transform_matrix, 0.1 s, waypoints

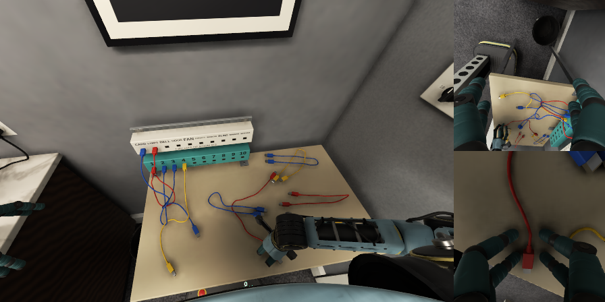R 210 -179 795, 1 1 -100, 51 -86 0, 26, tips 19 -22 131, 19 20 131, -19 22 131, -19 -21 131. L 303 440 1021, 5 -26 -96, 99 16 1, 112, tips 18 66 131, 19 -66 131, -19 -66 131, -19 66 131. Base. Camera 126 -11 1449, 63 -11 -77, -17 -99 0
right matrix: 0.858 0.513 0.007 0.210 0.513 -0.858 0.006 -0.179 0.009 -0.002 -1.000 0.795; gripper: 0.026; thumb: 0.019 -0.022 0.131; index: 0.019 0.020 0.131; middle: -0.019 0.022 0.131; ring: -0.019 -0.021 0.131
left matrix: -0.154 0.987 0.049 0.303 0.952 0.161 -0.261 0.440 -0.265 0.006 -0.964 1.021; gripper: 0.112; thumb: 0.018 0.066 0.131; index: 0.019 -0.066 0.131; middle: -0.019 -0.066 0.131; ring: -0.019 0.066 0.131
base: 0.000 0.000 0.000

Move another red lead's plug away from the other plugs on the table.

right matrix: 0.854 0.520 0.010 0.209 0.520 -0.854 0.004 -0.178 0.010 0.002 -1.000 0.798; gripper: 0.024; thumb: 0.019 -0.021 0.131; index: 0.019 0.021 0.131; ring: -0.019 -0.022 0.131
left matrix: -0.154 0.987 0.049 0.303 0.952 0.161 -0.261 0.439 -0.265 0.006 -0.964 1.021
